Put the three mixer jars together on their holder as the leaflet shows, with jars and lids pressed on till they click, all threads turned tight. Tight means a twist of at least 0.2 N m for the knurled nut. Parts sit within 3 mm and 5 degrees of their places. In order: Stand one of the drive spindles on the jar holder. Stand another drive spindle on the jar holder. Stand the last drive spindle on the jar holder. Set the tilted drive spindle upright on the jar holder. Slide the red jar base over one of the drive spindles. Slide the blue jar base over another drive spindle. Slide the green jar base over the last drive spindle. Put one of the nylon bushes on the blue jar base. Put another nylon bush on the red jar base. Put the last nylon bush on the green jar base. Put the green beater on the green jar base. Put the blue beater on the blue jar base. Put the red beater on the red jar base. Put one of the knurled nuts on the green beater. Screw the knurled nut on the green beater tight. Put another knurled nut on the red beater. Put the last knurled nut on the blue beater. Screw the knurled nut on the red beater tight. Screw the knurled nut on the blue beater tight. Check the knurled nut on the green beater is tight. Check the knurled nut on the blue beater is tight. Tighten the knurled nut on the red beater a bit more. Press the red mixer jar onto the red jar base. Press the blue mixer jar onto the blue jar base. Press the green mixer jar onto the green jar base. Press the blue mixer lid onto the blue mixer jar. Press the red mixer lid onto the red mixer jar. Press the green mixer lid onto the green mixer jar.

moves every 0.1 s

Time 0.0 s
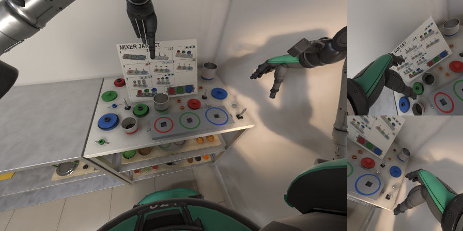C550 R584565339500600500486500599096t515488623i521606624m504606625r487607622l472604602e602576258 L479539354500600499514499401096t515512623i521394624m504394625r487393622l472396602e416522287

hold
B502505496
B506516486
B512531473
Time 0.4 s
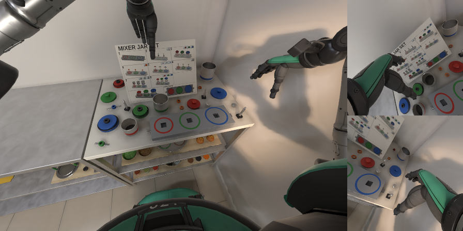C550 R584566339499600500486500599096t515488623i521606624m504606625r487607622l472604602e602576259 L479539354499600500514500401096t515512623i521394624m504394625r487393622l472396602e415522286

L494501501 B517543462
R493498501 B520550457
B519550457
B517543462
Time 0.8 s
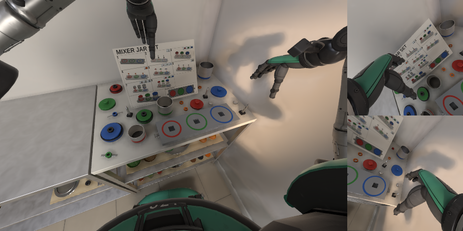C550 R584565339501600500486500599096t515488623i521606624m504606625r487607622l472604602e606576259 L479539354500600499514499401096t515512623i521394624m504394625r487393622l472396602e419522285

B512531472
B506516485
hold
hold
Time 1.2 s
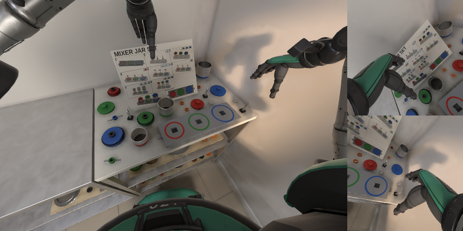C550 R584565339500600500486500599096t515488623i521606624m504606625r487607622l472604602e602576258 L479539354500600499514499401096t515512623i521394624m504394625r487393622l472396602e416522287

hold
hold
hold
hold
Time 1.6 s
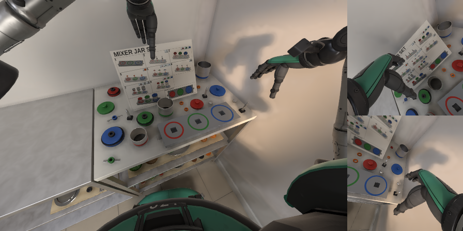C550 R584565339500600500486500599096t515488623i521606624m504606625r487607622l472604602e603576258 L479539354500600499514499401096t515512623i521394624m504394625r487393622l472396602e416522287

hold
hold
hold
hold
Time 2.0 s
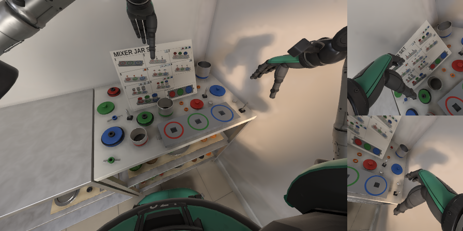C550 R584565339500600500486500599096t515488623i521606624m504606625r487607622l472604602e602576258 L479539354500600499514499401096t515512623i521394624m504394625r487393622l472396602e415522287

R499501500 L499501500
R499506500e502504499 L500506500e503514503
R500513500e504511500 L500514501e505529507
R500521501499500500500e504519501 L501522501499500500500e506540510
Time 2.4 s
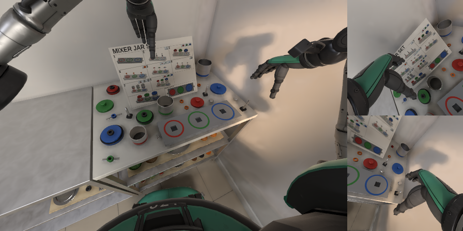C551 R584566337500600500486500599096t515488623i521606624m504606625r487607622l472604602e603574256 L479540353500600499514499401096t515512623i521394624m504394625r487393622l472396602e417524287

R500526502e503523500 L500526502e506543510
R500528501e502524498 L500528502e505543509
R500526500e502524498 L500526500e504540508
R500521499e502523501 L500522499e504535508
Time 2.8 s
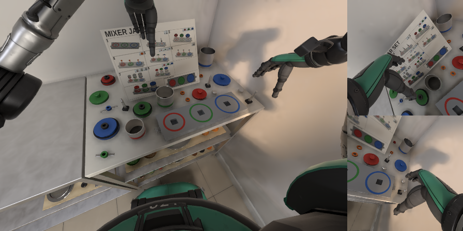C554 R585566333500600499486501599096t515488623i521606624m504606625r487607622l472604602e605574251 L480540349500600499514499401096t515512623i521394624m504394625r487393622l472396602e419531287

R500519499e502522503 L500520499e503532508
R500520500e502523503 L500520500e504532509
R500521500e502523503 L500520500e505533509
R500520500e502523504 L501520500e506533509
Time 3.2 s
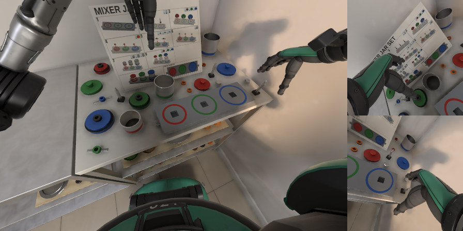C556 R585564328500600499487501599096t515488623i521606624m504606625r487607622l472604602e606572247 L481538345500600499514499401096t515512623i521394624m504394625r487393622l472396602e422533285

R500519499e502523504 L500519499e507534510
R500516499e503522505 L500515498e506530510
R500509499501500500500e504516506 L500508498e503519509
R500501499 L500500498501500500500e500505505
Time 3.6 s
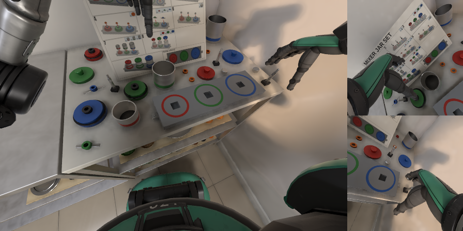C559 R586558323500600500487500599096t515488623i521606624m504606625r487607622l472604602e608569244 L482532339500600499514499401096t515512623i521394624m504394625r487393622l472396602e424534285

hold
hold
R500501499
L500502501
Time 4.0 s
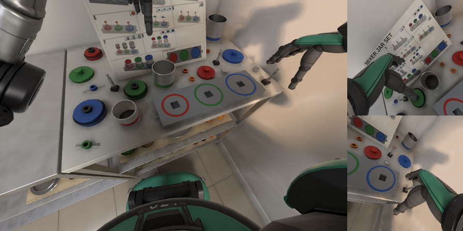C559 R586558323500600500487500599096t515488623i521606624m504606625r487607622l472604602e608570245 L482532339500600499514499401096t515512623i521394624m504394625r487393622l472396602e424534286

hold
R499500501
R497499501500499500500
R493497503501498500500
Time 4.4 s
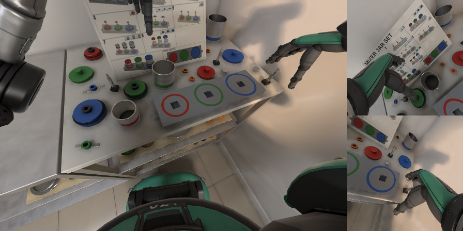C559 R585558324500600500486500599096t515488623i521606624m504606625r487607622l472604602e608570245 L482532339500600499514499401096t515512623i521394624m504394625r487393622l472396602e424534285

R489495506501497499500
R486494507502496499500e499496511
R484492508502495499500e498497514
R481491509502495499500e498494516
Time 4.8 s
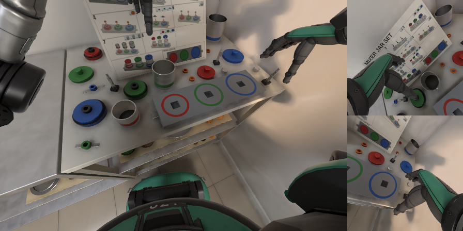C559 R579554327502600502480498598096t515488623i521606624m504606625r487607622l472604602e608568249 L482532339500600499514499401096t515512623i521394624m504394625r487393622l472396602e424534285

R478489510502495498500e500491517
R476488510503494498500e500489518
R475487510503493498500e500487519
R474486510503493497500
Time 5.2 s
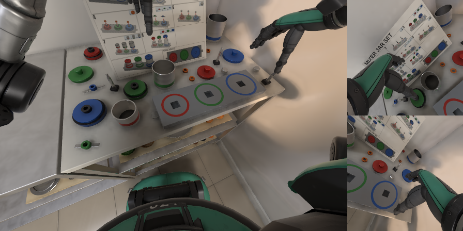C559 R569549332505600506471495596096t515488623i521606624m504606625r487607622l472604602e609563257 L482532339500600499514499401096t515512623i521394624m504394625r487393622l472396602e424534285

R474485509503494496500
R474485507503494495500e501480518
R476486507503494494500e502477517
R478487506503495494500e502476515
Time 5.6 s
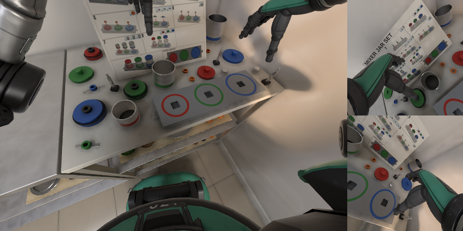C559 R559543335513599511462495592096t515488623i521606624m504606625r487607622l472604602e609554265 L482532339500600499514499401096t515512623i521394624m504394625r487393622l472396602e424534285

R481488506503496494500e502475513
R484488505503497493500e503473511
R488489504503499492500e504471509
R492491504503500492500e505471505
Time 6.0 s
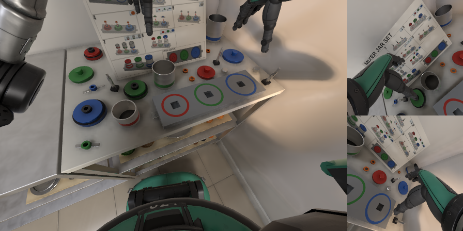C559 R553538338524596515459496591096t515488623i521606624m504606625r487607622l472604602e610542271 L482532339500600499514499401096t515512623i521394624m504394625r487393622l472396602e424534285

R497492504502501493500e505471502
R503493504502503493500e506471499
R508495504502504493500e506471496
R511496504501505494500e507474493
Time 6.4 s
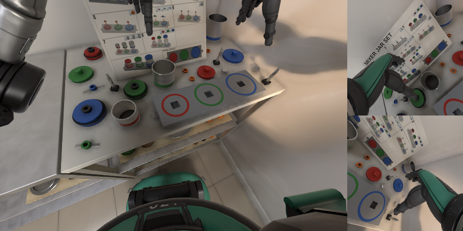C559 R555536340535592516462498593096t515488623i521606624m504606625r487607622l472604602e612530271 L482532339500600499514499401096t515512623i521394624m504394625r487393622l472396602e424534285

R515496503501506495500e507477491
R519497502501508496500e507479489
R523498502501508496500e508480486
R525498502501509497500e508482485
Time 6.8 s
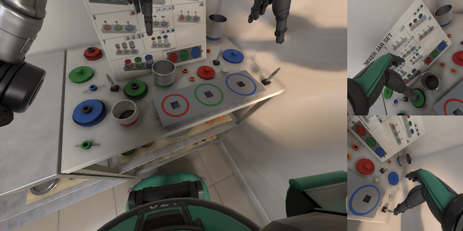C559 R564535341543589513473499596096t515488623i521606624m504606625r487607622l472604602e615521266 L482532339500600499514499401096t515512623i521394624m504394625r487393622l472396602e424534285

R526500501500509499500e508487485
R526501500500509500500e508491485
R526502499500509501500e507493484 Le499499500
R526503498500509501500e506495484
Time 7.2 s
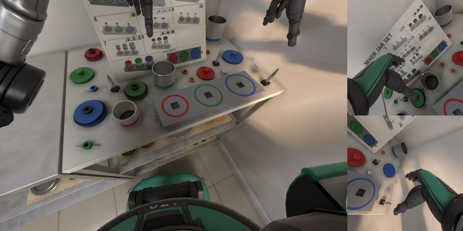C559 R575536341544590507487499599096t515488623i521606624m504606625r487607622l472604602e618517260 L482533340500600499514499401096t515512623i521394624m504394625r487393622l472396602e424534285

R525504498500509502500e506498485 Le499499501
R523505498500508503500e504499486
R520507497500508503500e505503487
R518506497500507503500e503502488
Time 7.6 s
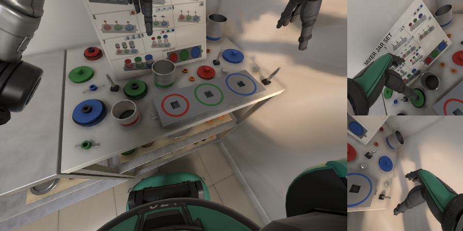C559 R585538339541591502499498600096t515488623i521606624m504606625r487607622l472604602e621516253 L482532339500600499514499401096t515512623i521394624m504394625r487393622l472396602e423534285

R516506497499506504500e503502490
R514506497499505504500e502503490
R511507498500505504500e503504492
R509507498500504503500
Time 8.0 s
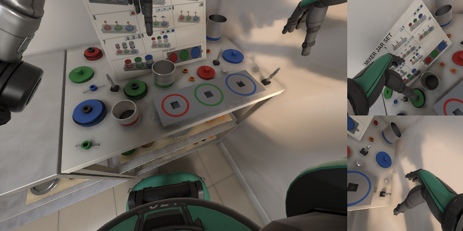C559 R590541338535594499506499600096t515488623i521606624m504606625r487607622l472604602e622518249 L482532339500600499514499401096t515512623i521394624m504394625r487393622l472396602e424534285

R507506498500503503500
R506506498499503503500
R504504499
R503503499500502501500
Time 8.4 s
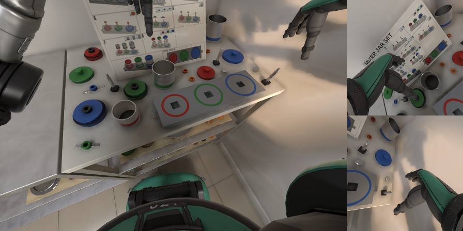C559 R592543338532595497510500600096t515488623i521606624m504606625r487607622l472604602e623520248 L482532339500600499514499401096t515512623i521394624m504394625r487393622l472396602e423534285

R502502499500501501500
hold
hold
hold
Le492490499
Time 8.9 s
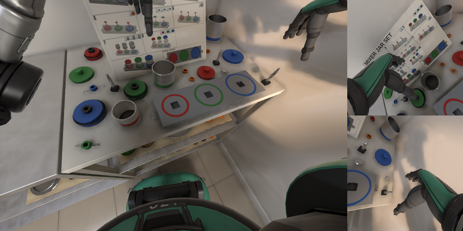C559 R593544337531595497511500599096t515488623i521606624m504606625r487607622l472604602e623520247 L482532339500600499514499401096t515512623i521394624m504394625r487393622l472396602e423534285

Le484478497
Le480470495
R500499500 Le481467493
Le484467492
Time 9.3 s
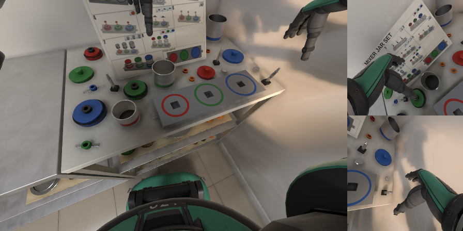C559 R593543337531595497510500599096t515488623i521606624m504606625r487607622l472604602e623520248 L482532339500600500514500401096t515512623i521394624m504394625r487393622l472396602e416522283

Le487466491
L499500499e490469491
Le494482494
hold
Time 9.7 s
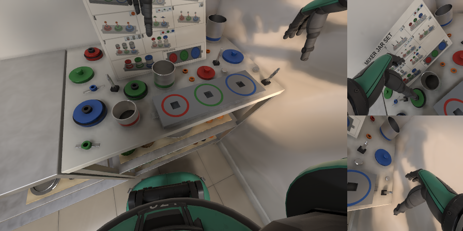C559 R593544338531595497510500599096t515488623i521606624m504606625r487607622l472604602e623520248 L482532339500600500514500401096t515512623i521394624m504394625r487393622l472396602e412511280

hold
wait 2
Ri501500500r500494501l500499500
Ri502500500m501500500r500467498l502482507
Rm502500500r502439474l505451500
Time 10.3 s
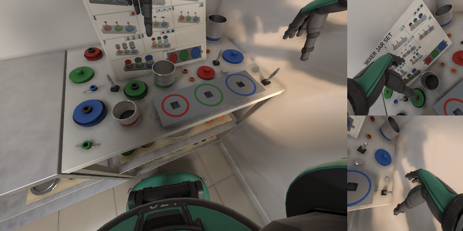C559 R593544337531595497510500599096t515488623i522605624m504606625r487594623l472599605e623520248 L482532339500600500514499401096t515512623i521394624m504394625r487393622l472396602e412511280

Ri502500500m502500500r502446453l507438474
Rr504472453l505458454
Rl503485462
Rr500499492l500501482
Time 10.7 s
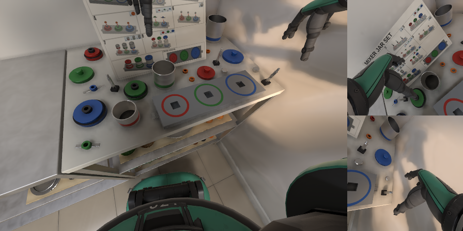C559 R593544337531595497510500599096t515488623i524605624m506606625r490540572l478538566e623520248 L482532339500600500514499401096t515512623i521394624m504394625r487393622l472396602e412511280

Rr500500498l500501494
Rr500500498
Rr500500496l501500498 Li501500500r500507501l500501501
Rr500500498 Li502500500m501500500r500533498l502518507
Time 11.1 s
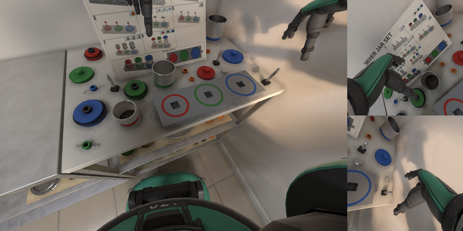C559 R593544337531595497510500599096t515488623i524605624m506606625r490540567l479539560e623520248 L482532339500600499514499401096t515512623i522395624m504394625r488398622l472397603e412511280

Rr500500498 Lm502500500r502561474l505549500
Li502500500r502553453l507562474
Lr504528453l505541454
Ll503515462
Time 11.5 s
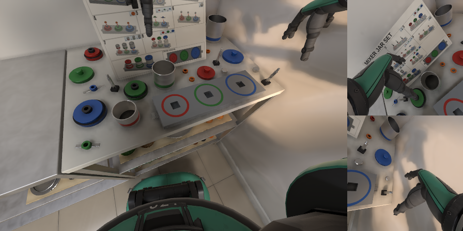C559 R593544337531595497510500599096t515488623i524605624m506606625r490540567l479539560e623520248 L482532339500600500514499401096t515512623i524395624m506394625r490460574l478462571e412511280

hold
Ll500499495
R503504501t500505501i500492501m500495500 L494503498500501500500t500495501i500508501m500505500r500500496l501499496
R509512502t500510501i500486501m500489500 L483510494500504500500t500490501i500514501m500511500
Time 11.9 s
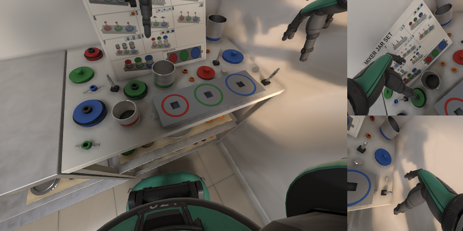C559 R593544338531595497510500599096t515489623i524603625m506605625r490540567l479539560e623520247 L481533339500600500513500401096t515511623i524397625m506395625r490460569l478461561e411511280

R513522503t500511501i500486500m500488500 L470518490500510500500t500489501i500514500m500512500
R513530504t500513500i500489500m500488500 L459524486500517500500t500487500i500511500m500512500
R510531503t500512500i500488500m500488500 L452528484500523500500t500488500i500512500m500512500e447524460
R505524502501500501500t500512500i500487500m500488500 L450530483500525500500t500488500i500513500m500512500e449523452
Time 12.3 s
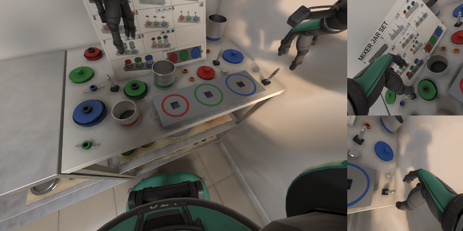C559 R599557339531595496510500599063t515507624i524583625m506587625r490540567l479539560e624525244 L462544333499600500486500401063t515493624i524417625m506413625r490460566l479461560e392520268

R501516500t500513500i500488500m500488500 L451529483500524499500t500487500i500512500m500512500e456519448
R500509500t500511500i500488500m500488500 L454527484500522499500t500489500i500512500m500512500e465516449
R500505500t500510500i500490500m500488500 L462525487500518500500t500490500i500510500m500512500
R500502500t500509500i500495500m500489500 L475523492500512500500t500491500i500505500m500511500
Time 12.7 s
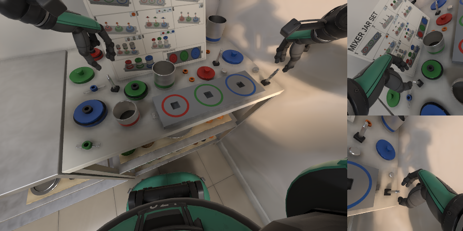C559 R599561340530595497510500599035t515520624i524568625m506571625r490540567l479539560e624526243 L445556327500600500458500409035t515480624i524432625m506429625r490460566l479461560e377528248

Rt500508500i500497500m500495500 L488520497500506500500t500492500i500503500m500505500
Rt500503500m500497500 L496513499t500497500m500503500
Rt500499500 L499507500t500501500
Rt500505499i499496499m500496499r500500499l500500499 Lt500495499i499504499m500504499r500500499l500500499
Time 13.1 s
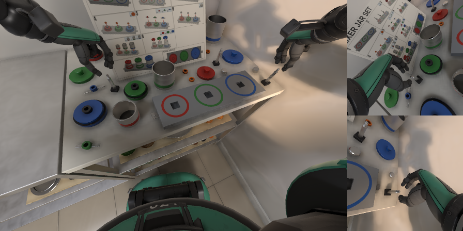C559 R598561339530595497510500599027t515525624i524566625m506567625r490540567l479539560e624527243 L443561327500600500455500411027t515476624i524434625m506433625r490460566l479461560e375530244

Rt500502500i499500500m500499500l500501500 Lt500498500i499500500m500501500l499500500
Rt500504499i500499499m500498499l501500500 Lt500496499i500502499m500502499l500499500
Rt500500501i500502500m500501500l500500501 Lt500500501i501498500m500499500l500500501
R500504500
R500513499500501499500i500501501 Li500498501
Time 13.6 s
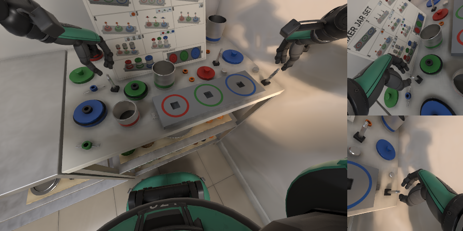C559 R598562340530595497510500599023t515528625i523566625m506566625r490540566l479539560e624527243 L443561327500600500455500411023t515472625i524434625m506435625r490460566l478461560e375530244

R500521499
R500523499t500500499 Lt500500499
R500522500
R500519500
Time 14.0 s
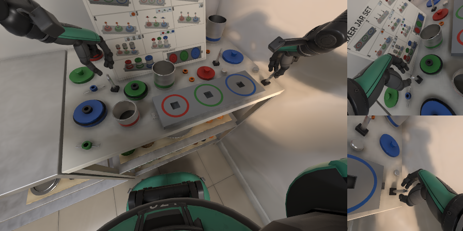C559 R598571339531595497511500599024t515528624i523566626m506566625r490540566l478539560e624528242 L443561327500600500455500411024t515472624i524433626m506434625r490460566l478461560e375530244

R500513500
hold
R500501500
hold
hold
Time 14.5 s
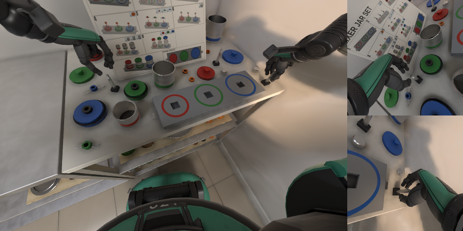C559 R598574339531595497511500599024t515528624i523566626m506566625r490540566l478539560e624528242 L443561327500600500455500411024t515472624i524433626m506434625r490460566l478461560e375530244

R499499500500499500500t500504501i500494500m500496501
R499499499499498500500
Rt500504500i500494500m500495500
R500500500500499500500t500506500i500494500m500494500
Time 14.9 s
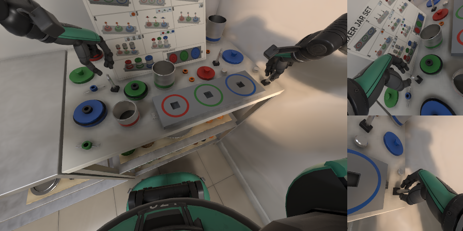C559 R598574339531595496509501600015t515531625i523560626m506562626r490540566l478539560e624528242 L443561327500600500455500411024t515472624i524433626m506434625r490460566l478461560e375530244

Rt500506500m500494500
Rt500505500
Rt500504499i500496499m500498499l501500500
Rt501508497i499494498m500496498r500501498l501500498
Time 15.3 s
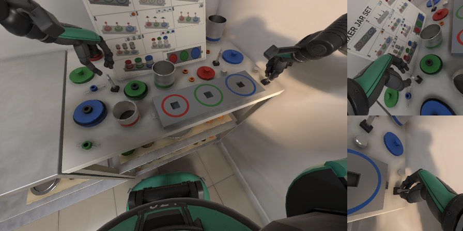C559 R598574339531595497509500600006t515536625i524556626m506557626r490540566l479539560e624528242 L443561327500600500455500411024t515472624i524433626m506434625r490460566l478461560e375530244

Rt501510496i499494498m500495497r500500497
Rt501508497i499495498m500496498r500500497l501500497
Rt501508497i499494498m500496498r500500497
Rt501511497i499493498m500495498r500500497l501500497
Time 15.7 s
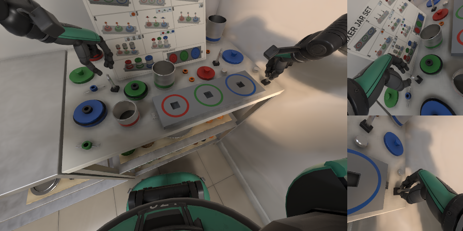C559 R598575339531595497509500600004t515536624i524555625m506556625r490540562l479539556e624528242 L443561327500600500455500411024t515472624i524433626m506434625r490460566l478461560e375530244

Rt501513496m500494498r500500497
R500497500m499494497r500500497l500500498
R498489499500496500500t501512496r500501497l500500498
R496480498500491500500t501509497i498495498m500495498l500500498
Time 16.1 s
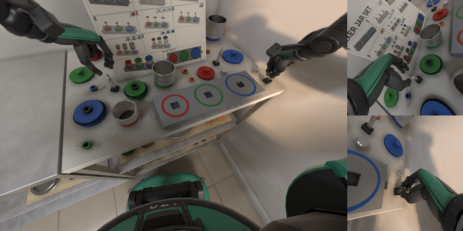C559 R598572339531595498505500600003t515537624i524554625m506556625r490540558l479539553e624528242 L443561327500600500455500411024t515472624i524433626m506434625r490460566l478461560e375530244

R491479496500482500500t501508498i498496499m500496499r500501498l500501498
R485484494500474500500
R480489493500469500500t501507498m500496498r499501499l500501499
R478492492500468501500t501505498i499497498m500497498r499502500l500501500
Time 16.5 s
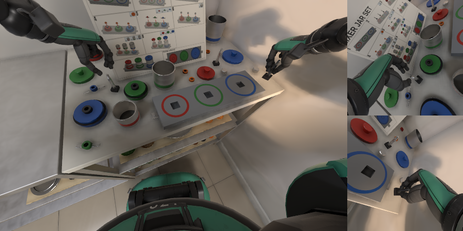C559 R591565337530595510467501594004t515537624i524554626m506556626r490541557l478541552e625531237 L443561327500600500455500411024t515472624i524433626m506434625r490460566l478461560e375530244

R477493492500469501500t501504499m500498499r500501501
R477493492500469501500t501503499i500498499r500500502l500500502
R477493492500468500500t501505499r500499503
R477493492500468501500t501509498i499496499m500496498r500500501e499502504
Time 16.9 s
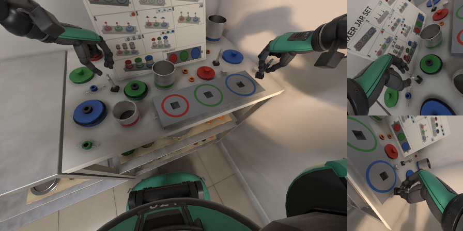C559 R581563334522595522429500570004t515536624i524554626m506556626r490541559l478541554e625532235 L443561327500600500455500411024t515472624i524433626m506434625r490460566l478461560e375530244

R477494492500468501500r500501499l501500499
R477493493500469501500t501507498r500501498
R478493493500469500500t500505499m500497499
R479494493500470500500t500503499i499497499m500498499r500500501l500500501 L500500499
